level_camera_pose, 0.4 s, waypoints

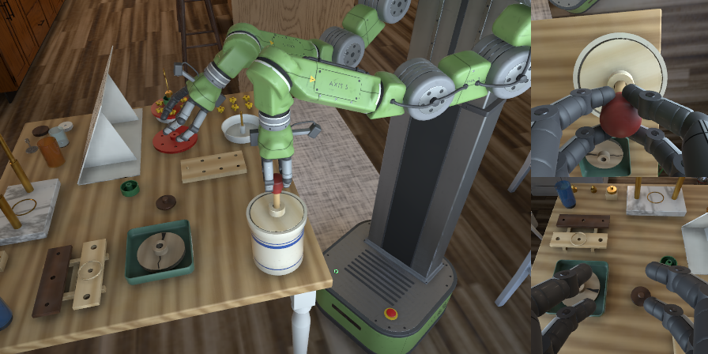R -243 533 807, -71 67 -20, -27 0 96, 47, tips 18 -31 147, 18 31 147, -18 31 147, -18 -31 147. L -1 578 649, -1 100 0, 10 0 -100, 5, tips 21 9 144, 18 -12 144, -18 -11 144, -18 13 144. Base. Camera 831, -3 66 75, 100 4 0
R439633452429567480473500596047t500500500i500500500m500500500r500500500 L500644412499600500510500400005t500500500i500500500m500500500r500500500 B500500500

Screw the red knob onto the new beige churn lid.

Ri500501500 L500646412499600501427500432000t498487494i500521489m500520490r500478489
